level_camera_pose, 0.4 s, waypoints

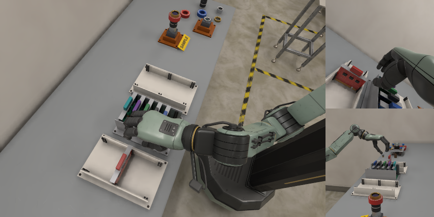R -22 529 189, -40 90 17, -83 -43 34, 34, tips 20 30 149, 27 83 150, 5 83 149, -16 83 145. Camera 698, 8 87 48, 100 -9 0
R494632297460590517417457534034t500500500i500500500m500500500r500500500

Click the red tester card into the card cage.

R483637285462591516416459534034
